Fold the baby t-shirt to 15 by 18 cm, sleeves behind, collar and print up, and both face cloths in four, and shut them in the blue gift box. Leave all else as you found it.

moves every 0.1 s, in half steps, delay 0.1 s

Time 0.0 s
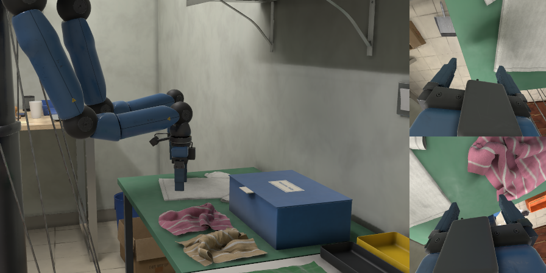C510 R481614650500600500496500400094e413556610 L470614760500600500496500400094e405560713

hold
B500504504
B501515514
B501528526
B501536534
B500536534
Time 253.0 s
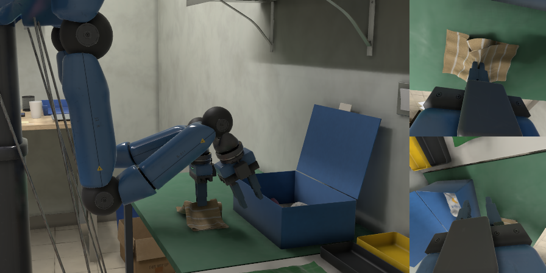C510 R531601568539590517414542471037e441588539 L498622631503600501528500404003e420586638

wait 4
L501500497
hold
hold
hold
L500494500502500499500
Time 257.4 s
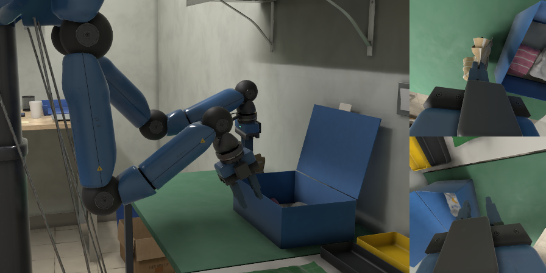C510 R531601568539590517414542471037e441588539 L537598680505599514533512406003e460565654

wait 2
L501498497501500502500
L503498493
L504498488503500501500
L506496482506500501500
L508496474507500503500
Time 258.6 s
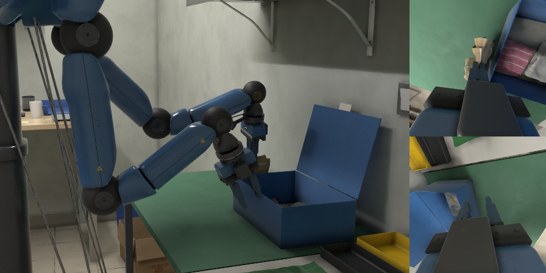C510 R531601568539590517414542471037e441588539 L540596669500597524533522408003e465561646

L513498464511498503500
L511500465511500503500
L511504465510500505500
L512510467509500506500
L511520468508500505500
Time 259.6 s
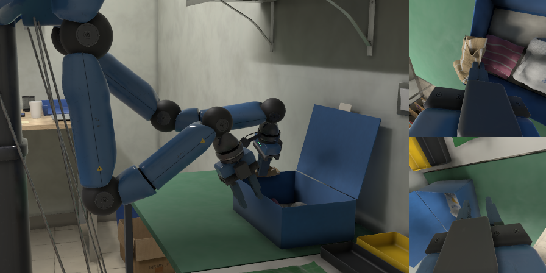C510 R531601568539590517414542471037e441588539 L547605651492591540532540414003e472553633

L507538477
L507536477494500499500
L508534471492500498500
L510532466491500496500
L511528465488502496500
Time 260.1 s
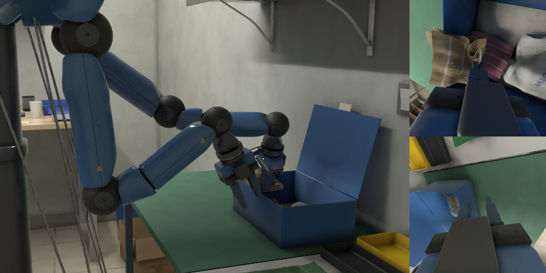C510 R531601568539590517414542471037e441588539 L549616643493593535532535412003e474550631

L510526463485502495500
L510526466485500495500
L510524470485500495500
L509520476487500494500
L507520484488500496500
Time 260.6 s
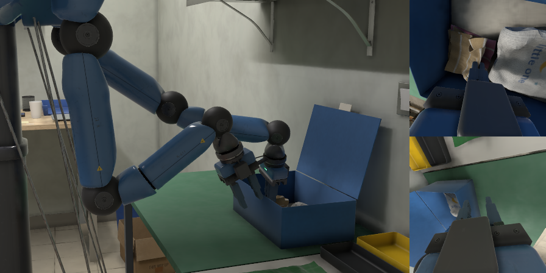C510 R531601568539590517414542471037e441588539 L552623634497597522533522408003e476548630

L504518491491502496500
L503512493492502495500
L500510496493500497500
L500504500
hold
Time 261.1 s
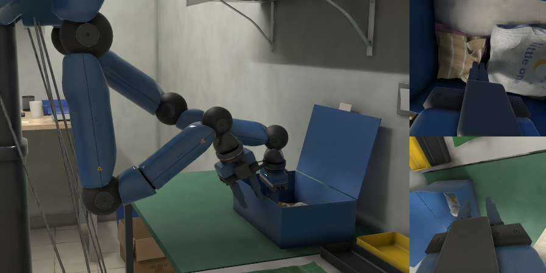C510 R531601568539590517414542471037e441588539 L552627632501599515533514407003e475549631

hold
hold
L500500500507500500500
L499502503514500501500
L499502506517498501500
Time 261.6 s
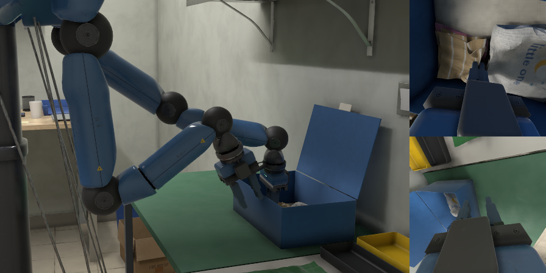C510 R531601568539590517414542471037e441588539 L552627632500598520533519408003e476547630

L498500504514498501510
L498498501509500499509
L498498501503500501515
L499496506
L498492508500500500523
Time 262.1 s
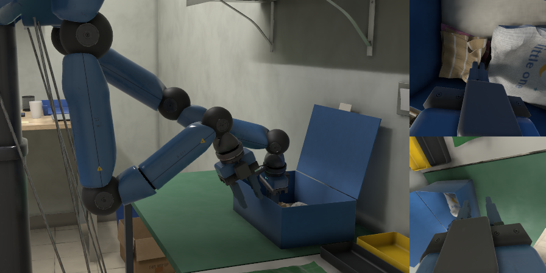C510 R531601568539590517414542471037e441588539 L552627633500596527534526409012e477545628

L497492507
L498486504500500500512
L499480498
L500478496
L501476497497500499500
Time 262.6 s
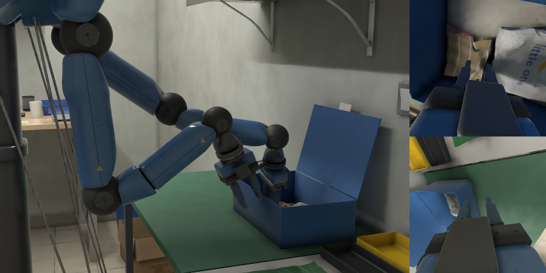C510 R531601568539591517414542471037e441588539 L552623634500596527534526409032e475549629

L499476498494500499500
L499468498490500499500
L499458498487502498500
L496454500488502496500
L494454501490500495500
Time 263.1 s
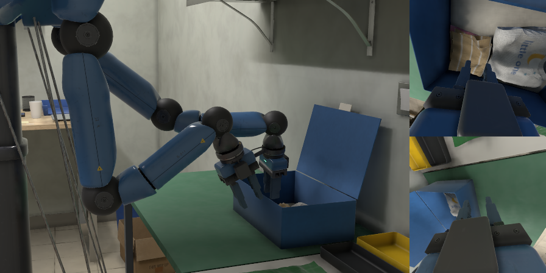C510 R531601568539591517414542471037e441588539 L552613633502598518533516407032e471555632

L492456502491500494500
L490456506496502493500
L485456509496502493500
L482458513496500493500
L484468512497500495500
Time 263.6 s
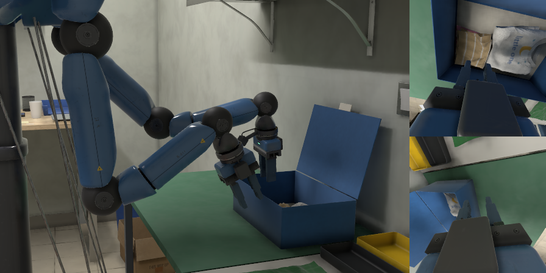C510 R531601568539591517414542471037e441588539 L548601635509599512533508406032e465561634

L489480509498500497500
hold
hold
L499500498
hold
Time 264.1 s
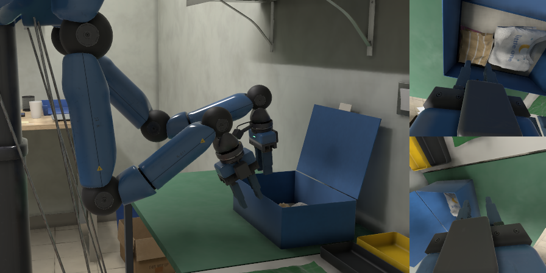C510 R531601568539591517414542471037e441588539 L547598636511599511533507406032e464562635

R500498500 L498500501
R500492504 L494498506499500498500
R504486510501500497500 L487496513501500497503
R510472517500500493500 L476490526500500496500
R517460527501500490497 L465486538500500493505
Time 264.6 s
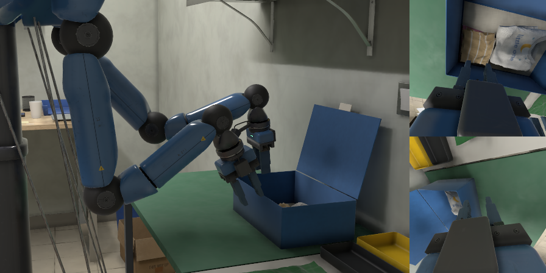C510 R532597570541589518415545471037e443587540 L544597639513599511533506406036e461565637

R523446537502502487500 L454486547501500490500
R528438542502502487500 L447486551500502488503
R532438544503500486500 L445486552500500488500
R534440547502500485500 L443486549501500490500
R537444548501502490500 L444488546504500491500
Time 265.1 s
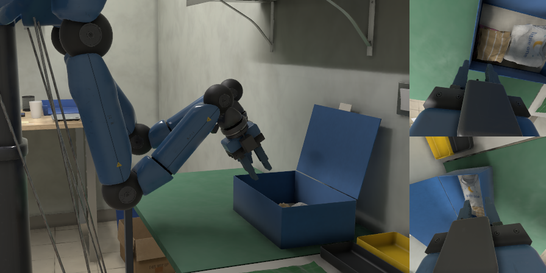C510 R540581581552583518421555473034e455585546 L529593653524597511533503406040e446576642

R537448548501500494500 L442490547504500491500
R539448549 L440490547501500490500
R541450548 L438490545501500490503
R544452548 L438490545504500491500
R544454548500500500500 L437492543504500491500
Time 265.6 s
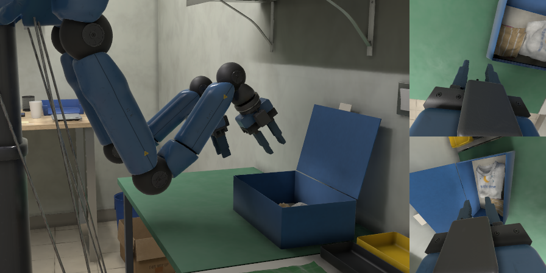C510 R551568595554582519423557473034e472578558 L513590666533593513533502406040e430583645

R547454549 L436492542501502490500
R549456549 L437492539501502490500
R554458549 L442494536502500492500
R555460548 L450496529503500493500
R557464550 L465498519501500494500
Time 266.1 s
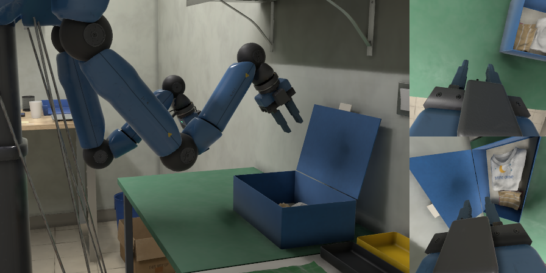C510 R566556609554582518422557473034e487565569 L496588676542590514532500405043e415587645

R555466548 L479498511
R549472541 L491498505
R542480533
R530486522 L500500500
R517490513
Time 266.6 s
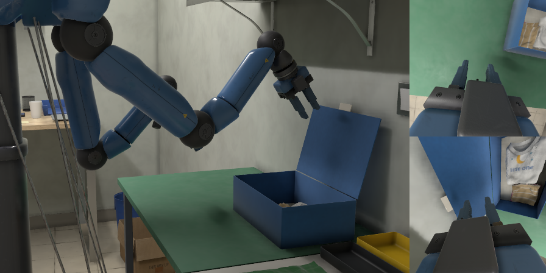C510 R578549619554582518422557473034e496553576 L494588678543589514532500405043e412587644

R506496506
R501498502
hold
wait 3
R501500497
hold
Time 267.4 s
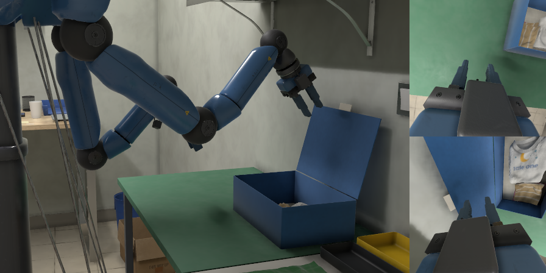C510 R579549620554582519423557473034e496553576 L494588677543589514532500405043e412587645

hold
hold
R508496505
R516494511
R526490519499500503500
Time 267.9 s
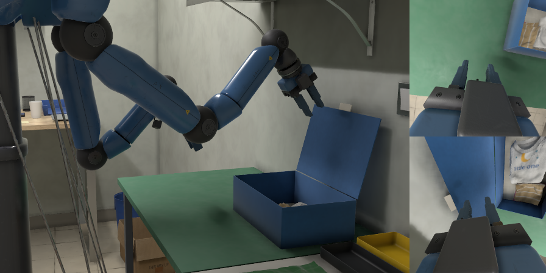C510 R581548621554582519423557473034e497551577 L493588677543589514532500405043e412587645

R534486524
R540482527499500503500
R540484527
R540484527499500503500
R541484529
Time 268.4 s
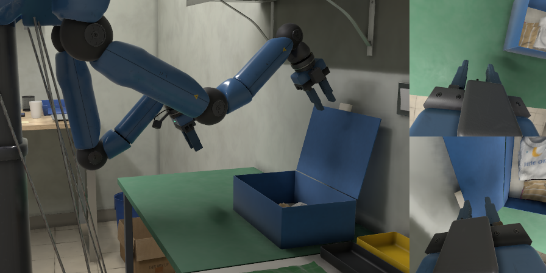C510 R592545628551584518421554473034e504537581 L494588677543589514532500405043e412587644

R541482529
R537484526499500503500
R529488520
R519490512
R509494506
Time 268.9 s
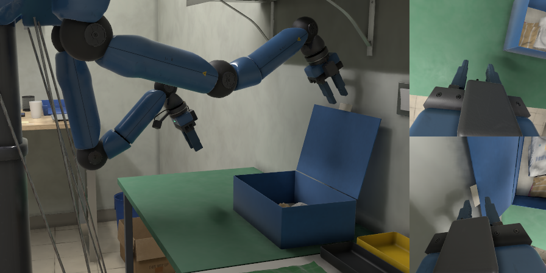C510 R601541634550585517420553472034e509522585 L494588678543589514532500405043e412587644

hold
hold
hold
R503506501
R506512501
R510516501
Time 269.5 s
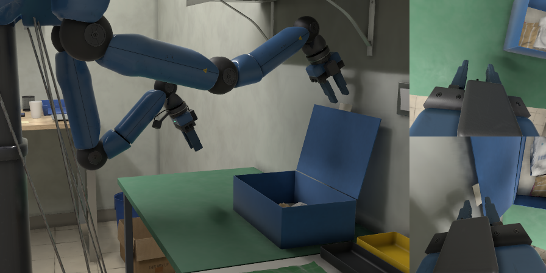C510 R602542635550585517420553473034e510521585 L494588677543589514532500405043e412587645

R513520502
R513522502
R513520502
R514520503
R514520503
